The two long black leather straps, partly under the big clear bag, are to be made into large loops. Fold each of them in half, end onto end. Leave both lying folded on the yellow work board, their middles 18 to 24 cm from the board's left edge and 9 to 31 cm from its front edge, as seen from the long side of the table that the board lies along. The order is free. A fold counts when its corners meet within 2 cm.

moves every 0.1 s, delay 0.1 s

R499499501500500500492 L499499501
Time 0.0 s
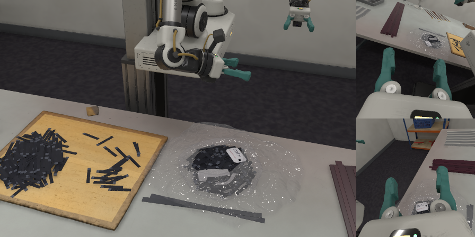C536 R541633482593530521524493403072e498557522 L605648584479523405402499521072e573572649

R497502497501503501500
R493506493503507502500
R489511488506511504500
R487514484507514505500
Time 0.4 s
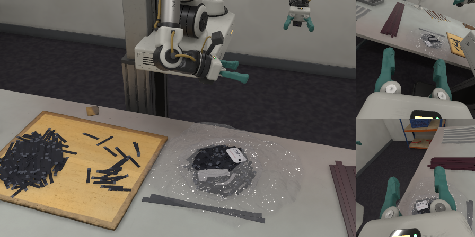C536 R538635479594532514516498401064e497557521 L605648584479523405402499521072e572572649

R485515482507516506500
R484516482508516507500 L500500500
R485516483508516507500
R485516483508517507500
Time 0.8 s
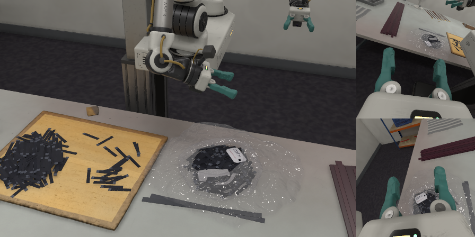C536 R532642472592539498493510401064e495558518 L605648584479523405402499521072e573572649

R484516484508517507500
R483516485508516506500
R483516485507516506500
R483516486507517507500
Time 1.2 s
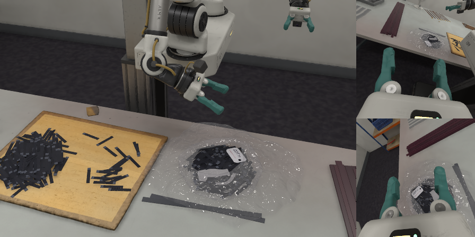C536 R526649465586548482470519407064e494559517 L605648584479523405402499521072e573572649

R483516487508517507500
R483516488508516507500
R482517488508516507500
R482517489508516507500
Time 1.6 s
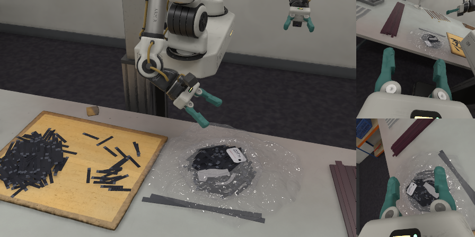C536 R520655460577557471450525417064e493560516 L605648584479523405402499521072e573572649

R482517490508517507500
R482517491507517507500
R481517492507517507500
R481516492508517506500
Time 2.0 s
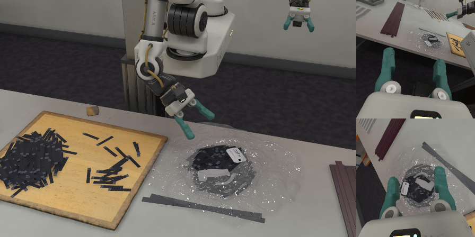C536 R513662456564567461430528434064e493560514 L605648584479523405402499521072e573572649

R481516493508516506500
R481516494508516507500
R481517495508516507500e497503496
R481517495508517507500
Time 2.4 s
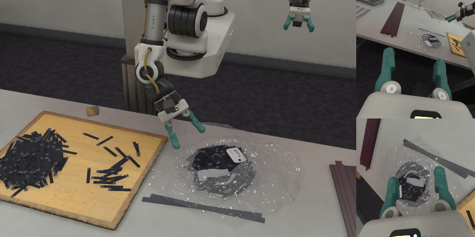C536 R504671453546578457414528458064e492562512 L605648584479523405402499521072e573572649

R481516496508517507500
R481516496508516507500
R481516496508516506500
R481516496508516506500
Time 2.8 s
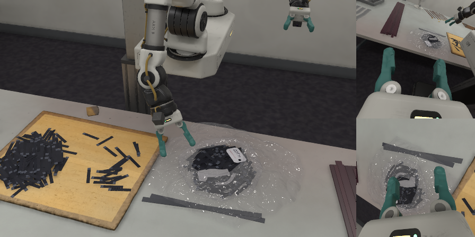C536 R497677451531585457405524479064e492563509 L605648584479523405402499521072e573572649

R480517496508517507500
R480518496507516507500
R482522495507515507500
R484528492507514506500
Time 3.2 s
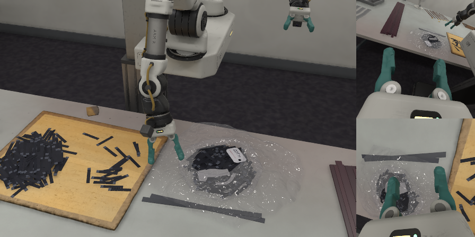C536 R489684449514591462401517503064e492567504 L605648584479523405402499521072e573572649

R488532490506511504500
R493533490503507503500
R497528491e501523477
R499521493500501501500e507519482
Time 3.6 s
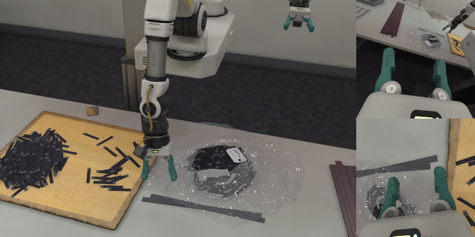C536 R485699445504594467402511518064e491578491 L605648584479523405402499521072e573572649

R500512495e508512488
Re504505495
hold
hold
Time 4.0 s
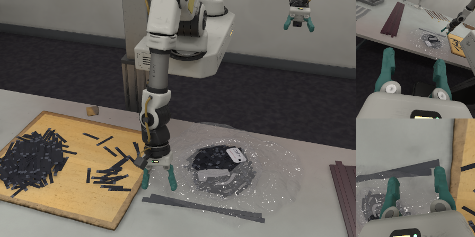C536 R485703444504594467402510518064e493581488 L605648584479523405402499521072e573572649

R500499500
hold
R499500499
R499502498
R499503497
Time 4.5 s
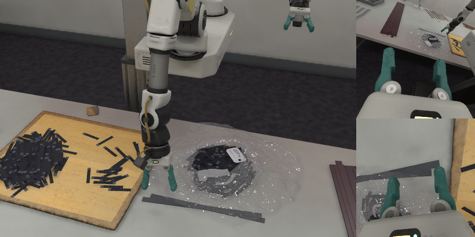C536 R485703443504594467402510518064e493582488 L605648584479523405402499521072e573572649

R499503497
R498503497500501500500
R498504496
R498503496
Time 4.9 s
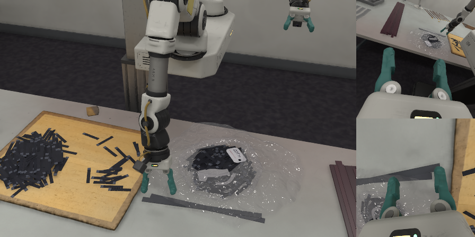C536 R484705442504594467402510519064e492583487 L605648584479523405402499521072e573572649

R499503496
R499503497
R499504497500501500500
R499504498
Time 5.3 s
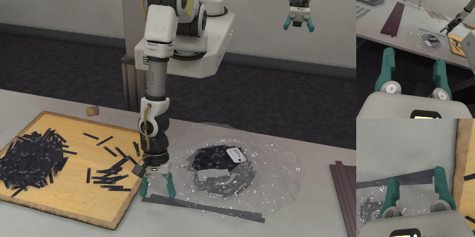C536 R484706440503594467402510519064e491585486 L605648584479523405402499521072e573572649

R500504499
R500505501
R499505501
R499505501
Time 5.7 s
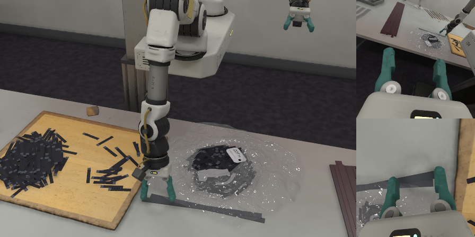C536 R484709439503594467402510520064e492587484 L605648584479523405402499521072e573572649

R500505501
R500505501
R499505500
R500499501
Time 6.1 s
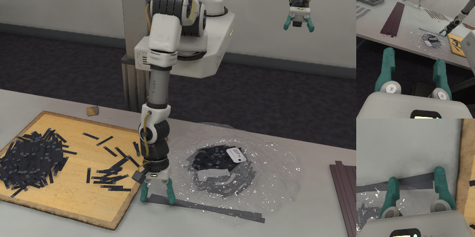C536 R484711439503594467402510520064e494589483 L605648584479523405402499521072e573572649

hold
hold
hold
hold
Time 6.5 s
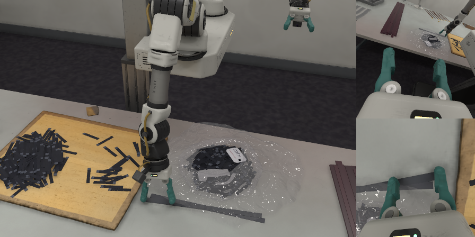C536 R484711440503594467402510520064e494589483 L605648584479523405402499521072e573572649

hold
R499499499
R499500497500498499500
R499500493500495500500
R498500490500493501500e491504500
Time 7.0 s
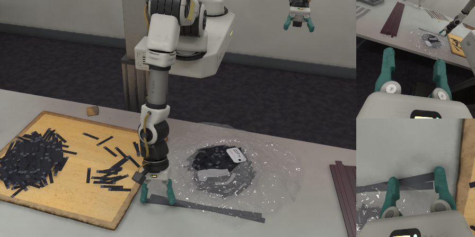C536 R484711438504594468402510517064e491589483 L605648584479523405402499521072e573572649

R498500487500491502500e502506496
R499500488500491503500e511505495
R500501490500493504500e513505495
R500501494500496505500e510503497
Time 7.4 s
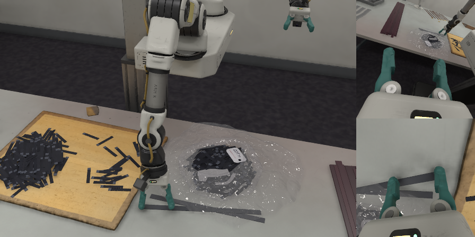C536 R483711434504595468400506506064e493591482 L605648584479523405402499521072e573572649

R500501498500499506500e506502498
R499501500500500504500
hold
hold
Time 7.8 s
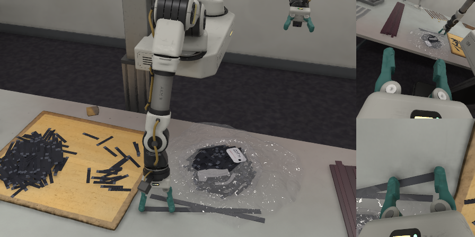C536 R483712433499595469400500504064e496592481 L605648584479523405402499521072e573572649

hold
R500501501
hold
R500502501500500500500
hold
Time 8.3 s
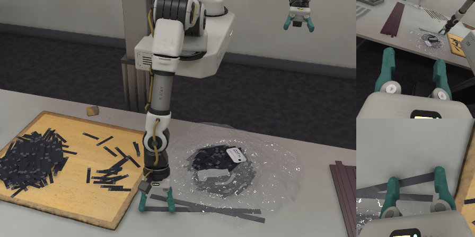C536 R483712433499595468400500504064e495592481 L605648584479523405402499521072e573572649

hold
R500502500500500500490
R500502500500500500490
R499502500500500500490
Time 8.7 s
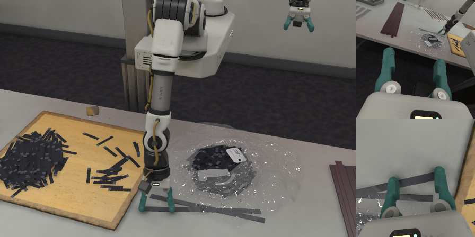C536 R483712433498595468400500504064e495592481 L605648584479523405402499521072e573572649

hold
R499503500500500500490
R499503500500500500490
R499502500501500500490
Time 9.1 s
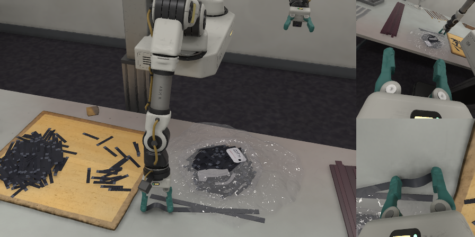C536 R483712433499595468400500504055e494592481 L605648584479523405402499521072e573572649

hold
R500503500500500500490
R500502500500500500490
R500502500500500500490
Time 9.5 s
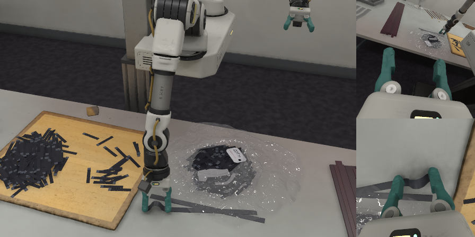C536 R483711433498595468400500504045e495592481 L605648584479523405402499521072e573572649

R500502500500500500490
hold
R499503501500500500490
R499502501500500500490
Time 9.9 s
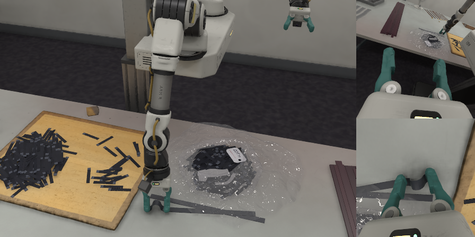C536 R483711433499595468400500504031e495592481 L605648584479523405402499521072e573572649

R499502500501500500490
R500502500501500500490
R500502500500500500492
R500502500500501500492
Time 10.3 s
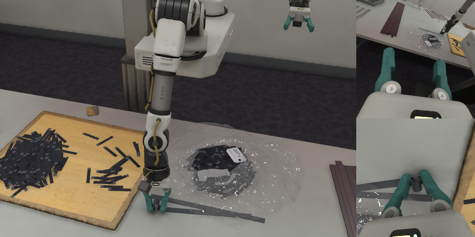C536 R483712433499595469400500504011e496592481 L605648584479523405402499521072e573572649

hold
R500501500500500500495
hold
R498503501
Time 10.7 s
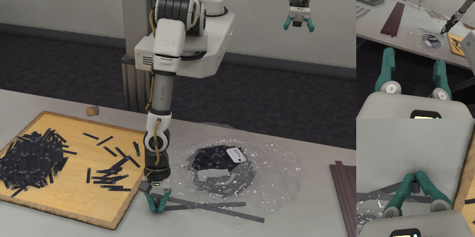C536 R483712433498595468400500505002e496592481 L605648584479523405402499521072e573572649

hold
R499502501
hold
hold
R493496501
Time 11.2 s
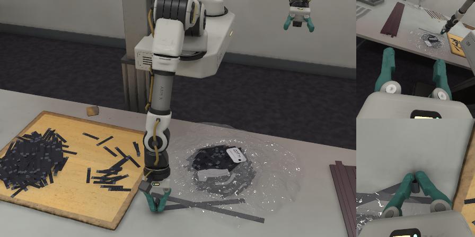C536 R483712433498595468400500504002e495592481 L605648584479523405402499521072e573572649

R486488501
R480480501
R477473502500501499500
R477469503500502499500
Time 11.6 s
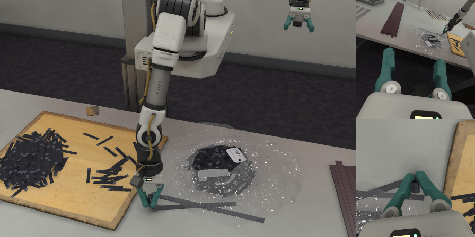C536 R478706433498595468400500504002e497589482 L605648583479523405402499521072e573572649

R478466502501503500500
R480460501501504500500
R482454501500506500500
R484449501500508500500
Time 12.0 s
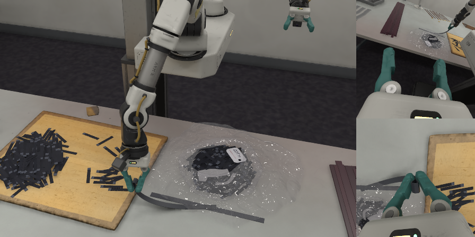C536 R469691433498595469400500509002e502582486 L605648584479523405402499521072e573572649

R484445501500509500500
R485445501501509500500
R485444501501509500500
R486445502500509500500e508483520
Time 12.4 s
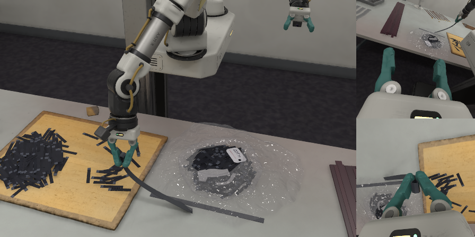C536 R463670434494595469402500521002e508573494 L605648584479523405402499521072e573572649

R485447504500510500500e505483520
R484454511500514500500
R483463519500517500500
R485477525500519499500
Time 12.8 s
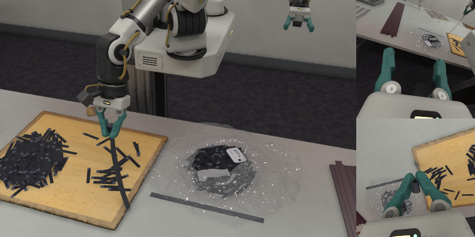C536 R456648438488595470408501540002e512565504 L605648584479523405402499521072e573572649

R486487529500520499500
R487494531500520499500
R488497532500520500500
R488498532500521500500e513499507
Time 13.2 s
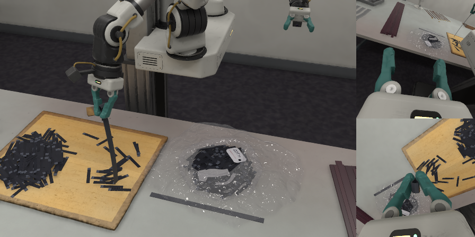C536 R451645448483595474420502560002e513562509 L605648584479523405402499521072e573572649

R488498531499521500500e515501504
R489498531499520499500e517504499
R489498532500520499500e517505498
R488497531500521499500
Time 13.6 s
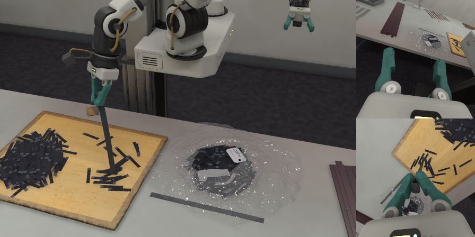C536 R447644461476595478441504580002e518562511 L605648584479523405402499521072e573572649

R488497531500521500500
R488498532500521500500
R488498532499520500500
R486498531499520500500
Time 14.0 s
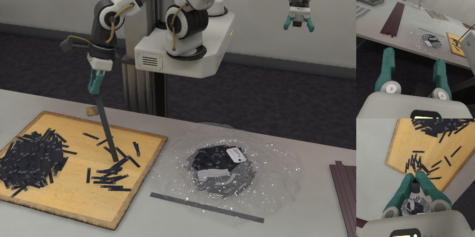C536 R442643475471595485469505595002e524564510 L605648584479523405402499521072e573572649

R485499531500520499500
R483500530500521499500
R482501529500521500500
R481502527500520501500e492504489
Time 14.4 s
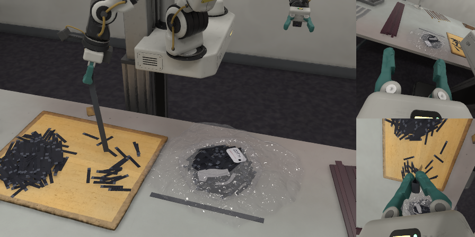C536 R435643487469595493497506600002e523566506 L605648584479523405402499521072e573572649

R481502526500520501500
R482502524499519500500
R483502522499517500500
R487501516500513500500
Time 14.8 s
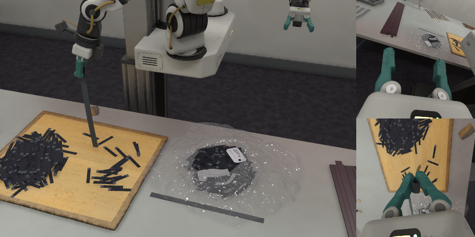C536 R429644496468595500521507598002e519567503 L605648584479523405402499521072e573572649

R491501511500509500500
R496500506
hold
hold
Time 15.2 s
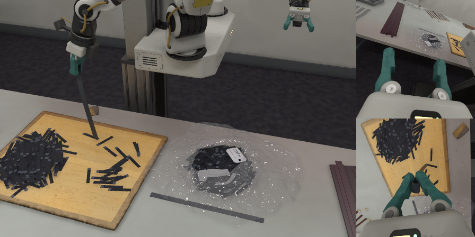C536 R426644500469595503531507595002e516569500 L605648584479523405402499521072e573572649

hold
R499500500500501501500
R498504497501501502500
R498508494501500503500
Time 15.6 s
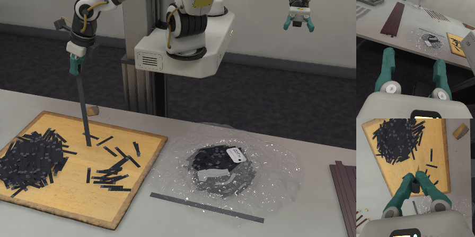C536 R426644500468595503531507595002e516569500 L605648584479523405402499521072e573572649

R497509491501500503500
R496509489500500503500
R494510484
R493512480
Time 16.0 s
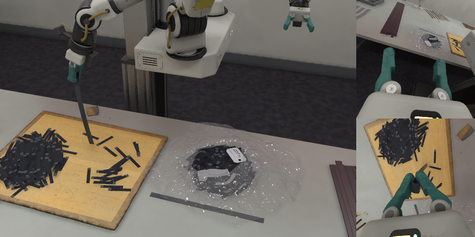C536 R424649495464593504531508595002e515572496 L605648584479523405402499521072e573572649

R492513477499500501500
R492514475
R492515475
R492516475499500500500e489511489
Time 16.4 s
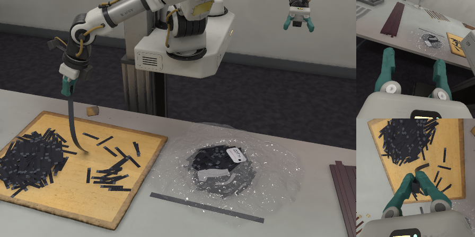C536 R420655485463593504531508595002e512577490 L605648584479523405402499521072e573572649

R491519473498500500500
R491523471497500501500
R490527470
R490528469498500501500
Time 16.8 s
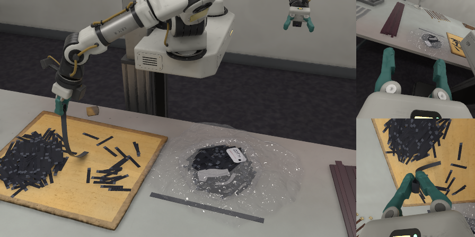C536 R417663475463593502531510594002e508582486 L605648584479523405402499521072e573572649

R490528469497500501500
R491528470
R491526473
R493521477498500501500
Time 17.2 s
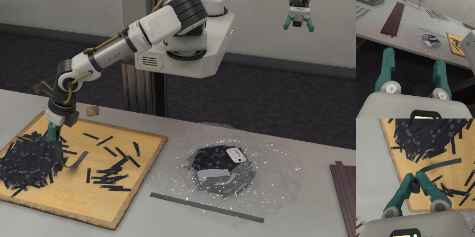C536 R413675462462593501531512594002e502593480 L605648584479523405402499521072e573572649

R495515483
R497510489498500500500
R498504495
R499501499
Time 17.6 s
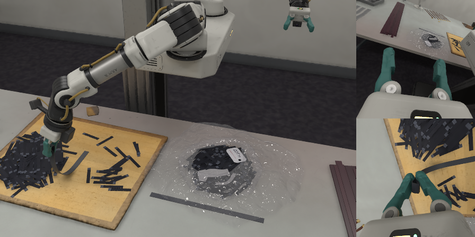C536 R411681456462592499531514594002e499600477 L605648584479523405402499521072e573572649

R500499500
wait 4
R500498502
hold
R500498501
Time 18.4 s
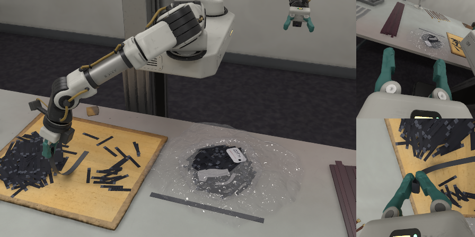C536 R411681455462592499531514594002e499600477 L605648584479523405402499521072e573572649

hold
hold
hold
R503506509
R506513517500501500500
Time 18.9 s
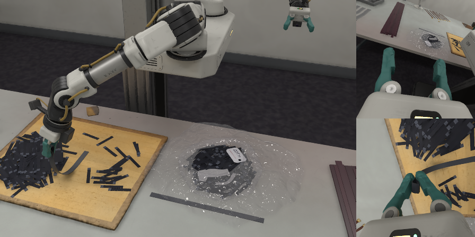C536 R411682456462592499531514594002e499600477 L605648584479523405402499521072e573572649

R508520523501501500500
R508523526503501499500e498500500
R509525527504500499500e496501500
R509525527504500499500
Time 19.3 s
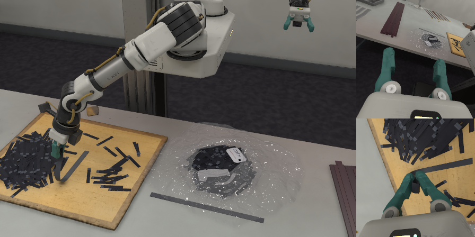C536 R414690465463593501532512594002e499600477 L605648584479523405402499521072e573572649

R508523524504500499500
R507522521504500498500
R506521518504500498500
R505520516504500498500
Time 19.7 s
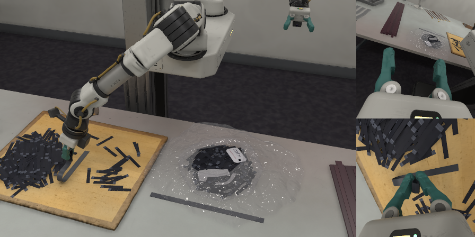C536 R418701474465593507532505595002e496603477 L605648584479523405402499521072e573572649

R504517515504501499500
R504514512503501499500
R503508507
hold
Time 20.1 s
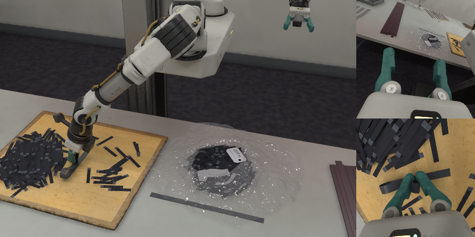C536 R419707479466593511533500595002e496606476 L605648584479523405402499521072e573572649

hold
R500500500
hold
R501500502503500499540
R503499507509500497540
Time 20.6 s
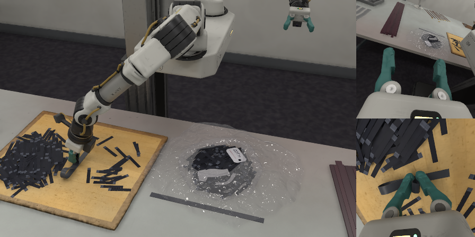C536 R419707479466593512533500595002e496607476 L605648584479523405402499521072e573572649

R505499512511501496540
R506499516507501498540
R505500516503500500540
R504500514501500500540
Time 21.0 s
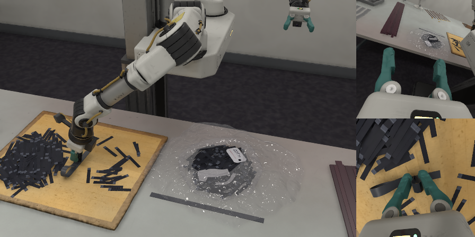C536 R421707484470593522533489594034e499610475 L605648584479523405402499521072e573572649

R502499509500500500528
R501499504
hold
hold
